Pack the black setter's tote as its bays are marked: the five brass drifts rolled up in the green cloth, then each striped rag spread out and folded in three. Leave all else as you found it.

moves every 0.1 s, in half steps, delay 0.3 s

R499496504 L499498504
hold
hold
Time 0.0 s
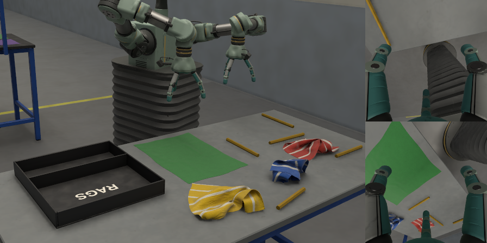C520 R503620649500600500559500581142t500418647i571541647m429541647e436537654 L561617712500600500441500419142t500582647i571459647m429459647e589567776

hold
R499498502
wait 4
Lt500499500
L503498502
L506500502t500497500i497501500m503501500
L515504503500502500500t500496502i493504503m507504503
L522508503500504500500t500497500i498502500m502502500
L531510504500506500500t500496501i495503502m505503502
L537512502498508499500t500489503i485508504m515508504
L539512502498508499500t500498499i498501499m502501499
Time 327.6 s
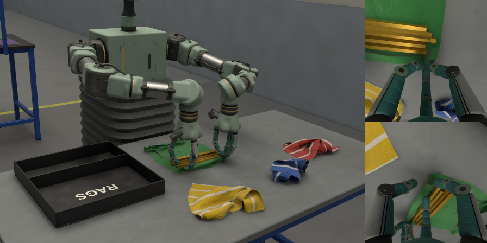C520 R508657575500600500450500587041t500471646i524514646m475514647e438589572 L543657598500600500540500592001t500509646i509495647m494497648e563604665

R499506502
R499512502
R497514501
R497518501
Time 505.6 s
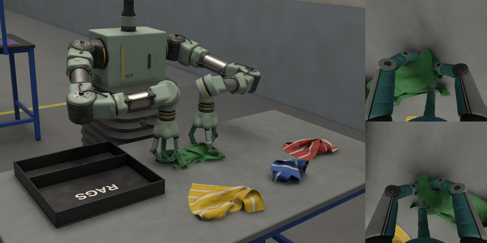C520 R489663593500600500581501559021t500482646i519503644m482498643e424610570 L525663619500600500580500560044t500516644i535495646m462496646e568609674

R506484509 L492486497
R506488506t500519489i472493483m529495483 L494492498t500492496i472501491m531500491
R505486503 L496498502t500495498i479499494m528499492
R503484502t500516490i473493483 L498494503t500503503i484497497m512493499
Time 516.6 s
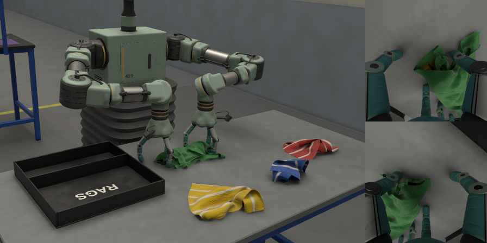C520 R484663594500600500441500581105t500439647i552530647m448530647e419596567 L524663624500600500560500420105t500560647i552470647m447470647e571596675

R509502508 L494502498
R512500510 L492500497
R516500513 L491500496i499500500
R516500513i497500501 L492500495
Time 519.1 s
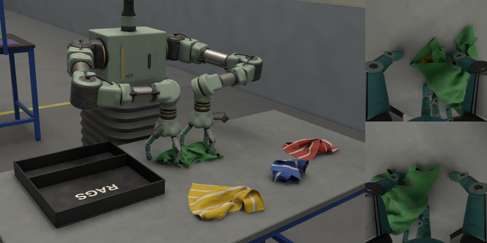C520 R490664598500600501441499581102t500443647i551530646m448530647e427597569 L521663622500600500559500419102t500559647i550471646m448470646e569597672

Rt500497500i495497501m504498500 Lt500502500m505503500
Ri494497501m505497500
Li496503500
R499506502m505497500 Lm505503500
Rm505497500 Li500501500
R499504502 Lm505503501
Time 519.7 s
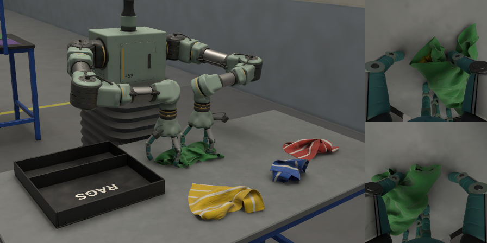C520 R490664598500600501441499581098t500442647i549529646m452528646e427598569 L521663622500600500559500419096t500558647i549472646m453473646e569597672

Ri499500500m505497500 Lm505503501
hold
Rm504498500
Rm504497501
Rm504497501 Lm504503500
R500506500498500499500m504498500
Rm504497500 Lt500498500i499500500m500501500
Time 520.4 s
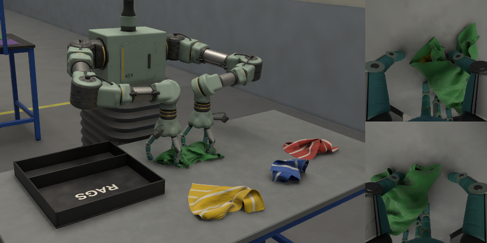C520 R491664598500600501441499581093t500441647i549528646m459524646e427598569 L521663621499600500559501419094t500559647i548472646m456474647e569597672

R498506499m504497500 Lt500488500i487507500m511506499
R497504501m504497500 Lt500477498i474515496m524514495
Rt500511500i488493501m510494499 Lt500469494i463521490m536520488
Rt500522498i475485497m522487494 Lt500469492i466520487m532518486
Rt500532495i462478491m533481487 L498504503t500470491i476514489m526518487
Rt500530493i463478488m530483486 Lt500470491m521519489
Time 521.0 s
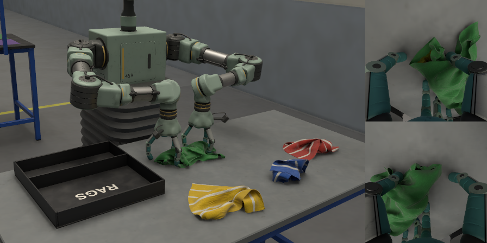C520 R491664598500600501441499581092t500441647i550529646m461523646e427598569 L521663621500600500559500419073t500549647i539477646m466480646e569597672

Rt500528492i473484489m523486489 L499504504t500470491i483510492m518520490
R496504502t500528491m518485491 Lt500469491m518521489
Rt500529491i490491496 Li484510492
Rt500529490i492490496m512485492 Li484510491
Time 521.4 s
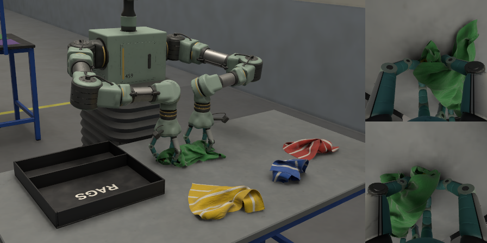C520 R491664598500600500441500581035t500461645i517510640m487512639e427598569 L521664621500600499559499419041t500541645i517490641m485481641e569597672

Rt500529490i491489495m513484491 L499506504t500469490i484510491m518522487
Rt500529490 Li483511491m518522487
Rt500530490i490488494m513483490 Lm518523487
R498506503t500530489i489488493m513483489 L501506503t500469490
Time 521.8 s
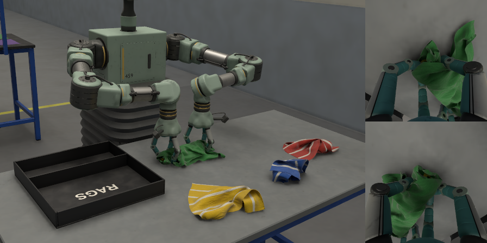C520 R491664598501600500441500581027t500463646i509511639m495512639e427598569 L521664621500600499558499419038t500539646i516490641m486480642e569597672

R499506502
R499506502i488487492m514482488 L502504501
hold
R499504502 L502506501t500469489i483511489m519524486
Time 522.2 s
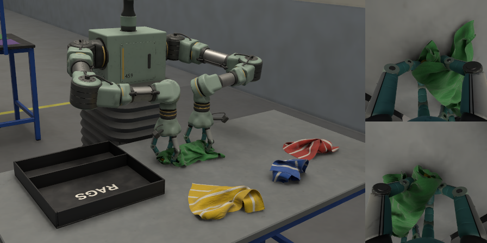C520 R491663598501600500441500581027t500464646i510512640m496512640e427597569 L521664621500600499558499419037t500539646i515490642m487480643e569597672

Rt500530489
R500506500 L503504502
L503504502
R500504500 L504504501
Rt500530488
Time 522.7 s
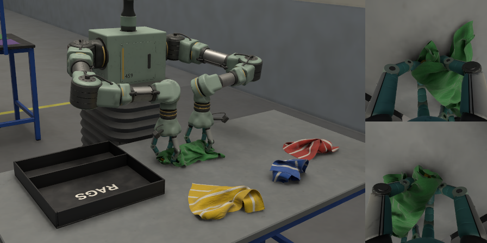C520 R491663598500600500441500581027t500465646i510512640m496513640e427597569 L521664621500600499559499419037t500538646i514489642m488479643e569597672

R500506500i487486491 L503506499
L503506499
R501504498 L503504499
Rm514481487 L506504499
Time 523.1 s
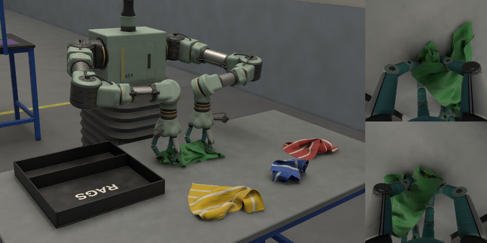C520 R491663597500600500441500581027t500465646i510512640m496513640e427597569 L521664621500600499558499419037t500537646i514488642m488478643e569597672

R503506499
Lt500470489i483514489m519527484
R503504499 L504506498
hold
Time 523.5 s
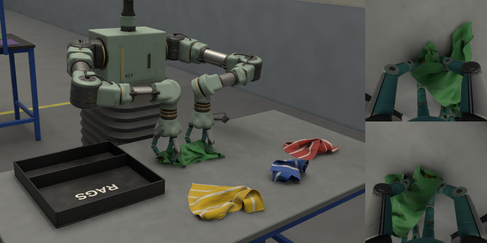C520 R491663597500600500441500581027t500466646i510513640m496513640e427597569 L521664620500600499558499419037t500536646i514488642m488478644e569597672

L504504498
R503506499
L504504498
R501504498 L504506498
L504504498
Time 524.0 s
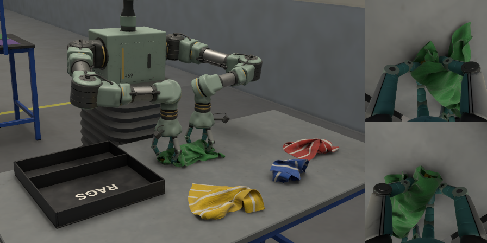C520 R491663597500600500441500581027t500466646i510513640m496513640e428597569 L522664620500600499558499419037t500536646i513488642m488477644e569597672

R501504498 L504504498
L505504496
hold
L504506498
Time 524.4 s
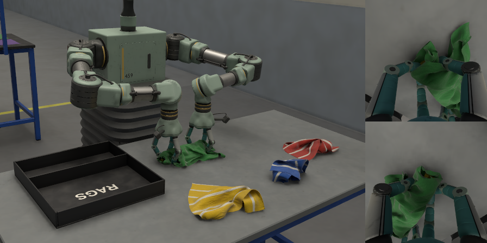C520 R492663597500600501441500581027t500466646i511513641m496513640e428597569 L522664620500600499559499419037t500536646i513488642m488477644e569597672

hold
R502506501 L503504499
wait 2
R500504500
hold
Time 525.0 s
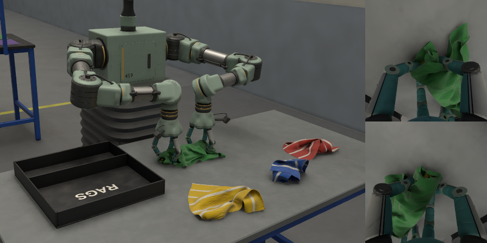C520 R492663596500600501441500581027t500466646i511513641m497514640e428597569 L522664620501600499559499419036t500535646i512488642m489477643e569597672

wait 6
R502506501 L502506501
hold
L502504501
hold
hold
hold
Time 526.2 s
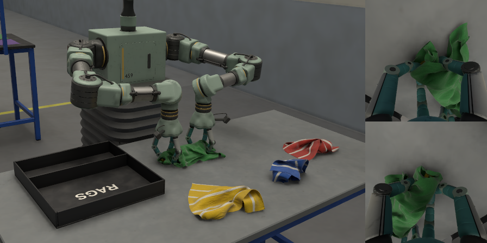C520 R492663596500600501441500581027t500466646i511513641m497514640e428597569 L522664620501600499559499419036t500536646i512488642m489477643e569597672

hold
hold
Ri486485490
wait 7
R499504502
R499502502m513480488 L502502501
R499500502 L502498501
R500496500t500530488 L502496501
R500494500 L502494501
R499490502 L502490501
R499490502i485484489m514480487 L502488501
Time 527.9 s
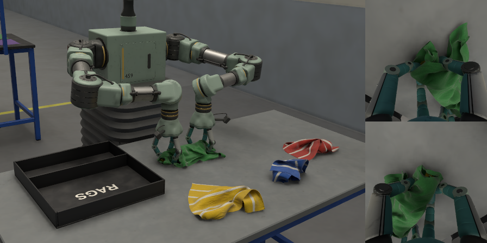C520 R492663596500600501441500581027t500466646i511513641m497514640e428597569 L522664620500600499559499419036t500536646i512488642m489477643e569596672

R496488502m514479486 L499486502
R496486502t500530488i484484488 L499486502
L498486503
Rm515479485
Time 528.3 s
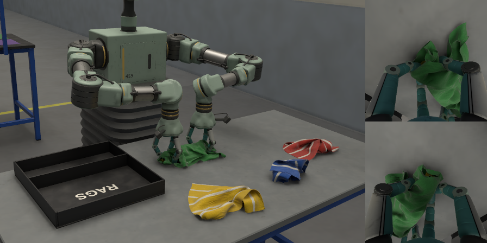C520 R492663596500600501441499581028t500467646i512513642m497514641e428596569 L523663619500600500559500419035t500536646i512488642m490478643e569596672

R499492502i483484487
Rt500522490i484489490m513485488 Lt500471489i485510490m515525487
Rt500513495i485494493m512490492 Lt500476491i487505492m509521491
Rt500509497i490497496m508493495 Lt500482494i491502496m504517496
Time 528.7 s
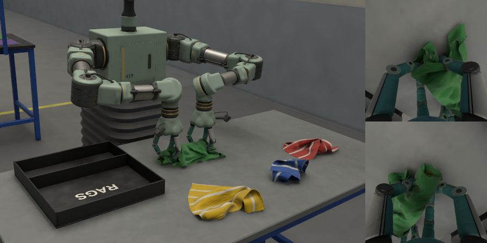C520 R492660596501600500441501581013t500477644i512506640m498506639e428595569 L523660619500600499559499419025t500531645i511495640m495481640e569594672

Rt500505499i494500499m504495499 Lt500486497i496499499m500515500
Rt500502500i499502501m500497501 Lt500490498i500497501m495512502
Rt500498502i503505504m496500504 Lt500494499i505494503m490510504
Rt500499502i502504503 Lt500494499i506494504m490509505
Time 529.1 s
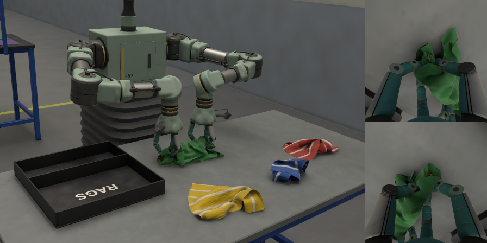C520 R492660596501600500441501581006t500482643i511504640m498504639e428595569 L523659619500600499559499419020t500527645i510497640m498484638e569594672

Rt500500501m497498503
Rt500504499i498499499m499496500
Rt500505498i497498498m501495499
Rt500506498i496497498m502494498
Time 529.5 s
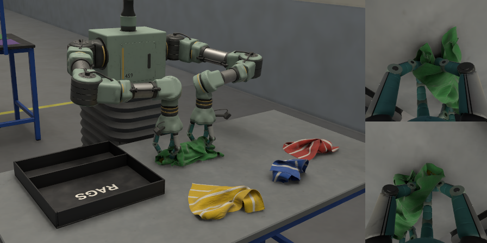C520 R492660596501600500441500581012t500480645i513507644m497506642e428595569 L523660619500600499559499419025t500528646i513493643m495482641e569594672

Rt500507498i495497498m502493498
Ri495497498m503493498
Rt500508497i494496497m504492497
Rt500510496i494496496m505491496
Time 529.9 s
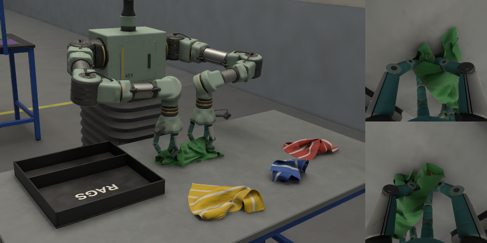C520 R492660596501600500441500581011t500480645i512507643m498507642e428595569 L523660619500600499559499419028t500529646i516491644m493481643e569594672

R497504501t500511496i493495496m506491495 L499510502
R497502501i492495495m507490494 L499508502
R497500501t500512495i491494495m508489494 L499506502
R497496501t500513494i489494494m509489492 L499504502i499500500m496513500
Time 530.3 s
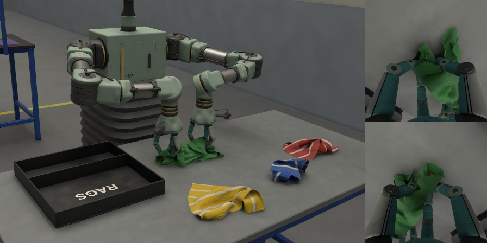C520 R492660596501600500441500581009t500481645i510506643m499506642e428595569 L523660619500600499559499419028t500529646i516491644m493481643e569594672

R499494502t500514494i488493493m510488492 L499502502
R499494502t500514493i487492492m511488490 L499500502
R499492502t500513494m511488491 L499498502
R499492502t500507497i492497496m507492495 L499496502t500494499
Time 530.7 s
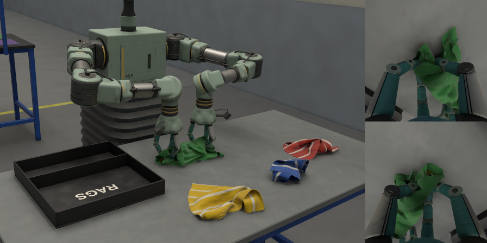C520 R492660596501600500441500581008t500482645i510506643m499506643e428595569 L523659619500600500559500419028t500528646i516491644m493481644e569594672

R499492502t500502500i497501500m502496499 L499496502
R499492502t500500501i499502501m500497500 L499496502t500494499i499501500m499510499
Rt500501500i497501499m502497499 L498496503t500495499m501506499
Rt500503499i495499498m504496498 Li498501500m502504499
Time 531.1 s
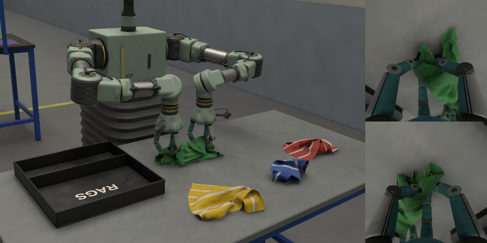C520 R492659596500600500441500581002t500487643i510503643m499503642e428594569 L523659619500600500559500419025t500526646i515491644m491484645e569593672

Rt500505498i494498497m506495496 Lt500496499i498501499m503504499
Rt500505498i493498497m507495496 Lt500495499i497502499m504504499
R499496502t500506497i492497496m508494494 Lt500494498i496503498m505504498
Rt500507497i491497496m509493494 Lt500493498i495503498m506505497
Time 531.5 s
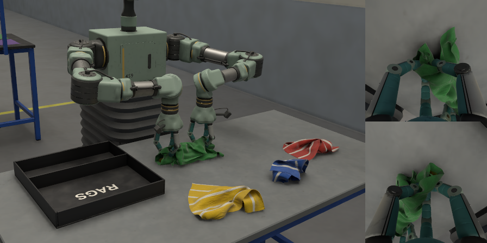C520 R492658596500600500441500581003t500486645i511504644m498502644e428593569 L523658619500600500559500419018t500522646i514492644m490492644e569593672

Rt500508496i491496495m510493493 Lt500492497i495503498m507506496
Rt500509496i490496494m511492492 Lt500492497i495503498m507507496
Rt500510495i489495493m513492491 Lt500491496i495503497m507507495
Ri488495493m514491490 Lt500490496i493503497m508507495
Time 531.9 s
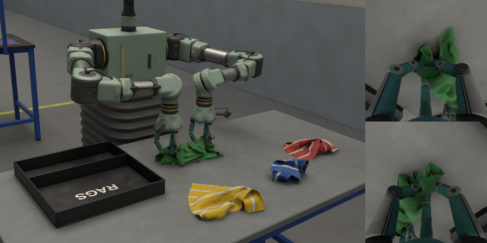C520 R492658596500600500441500581001t500487645i509503643m498502644e428593569 L523658619500600500559500419012t500520645i510494643m492493644e569593672

Rt500511494i487494492 Lt500490496i492503496m509508494
Rt500512494i486494492m515490489 Lt500489495m510508493
Rt500513494i485494491m516489488 Lt500488495i491504495m512509493
Rt500514493i484493490m517489487 Lt500487494i490505494m513510491
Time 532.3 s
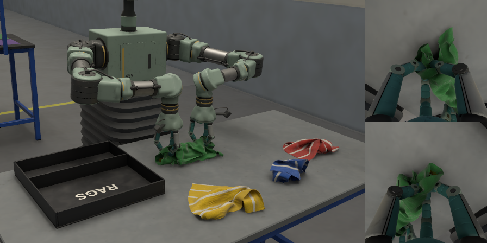C520 R492658596500600500441500581001t500487645i509503643m498502644e428593568 L523658619500600500559500419008t500518645i509496642m494494643e569593672

Rt500515492i483493489m519488485 Lt500486494i489505494m513510491
Rt500516491i482492488m520487484 Lt500486493i487505493m514510490
Ri481491487m521487483 Lt500485492i486505492m515511489
Rt500517490i480491486m521486482 Lt500484492i485505491m516512488
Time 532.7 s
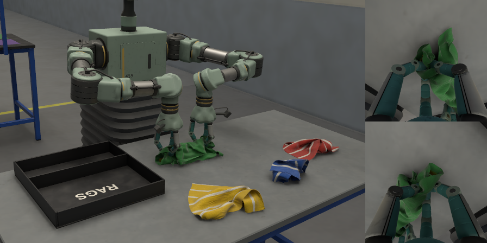C520 R492658596500600500441500581000t500487645i508503643m498502644e428593568 L523658619500600500559500419006t500517645i508498642m495495643e569593672

Rt500518489i479491485m522486481 Lt500483491i485506490m517512487
R499496502t500519489i479490484m523485480 L499500504t500482491i484506490m518512487
R499494502i478490484m524485479 L499498504t500482490i483507489m519513486
R499492502t500520488i477489483m525484478 L499494502t500483491i481506488m519512486
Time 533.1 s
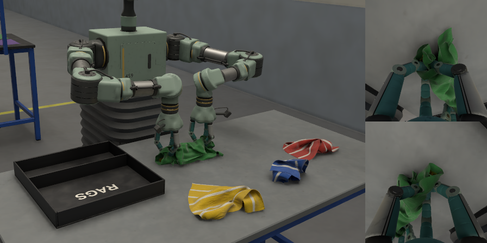C520 R492658596500600500441500581000t500487645i508502643m498502644e428593568 L523658619500600500559500419005t500516645i507499642m495495643e569593672

R499490502i476489482m526484477 L499492502t500482490i479507487m519513485
R499490502t500521487i476489481m526484476 L499490502i478507486m520513484
R499488502 L499490502i478507486m519513484
R499488502 L499488502t500482489i477507485m520514483
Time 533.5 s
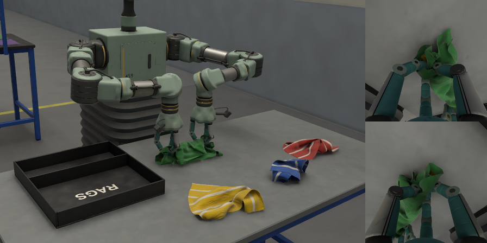C520 R492658596500600500441500581000t500488645i508502643m498502644e428593568 L523658619500600500559500419002t500513644i509500642m497497642e569592672

Lt500481488i476508483m520514482
R499490502 L501490503t500480488i475508482m521515481
Li474508482
hold
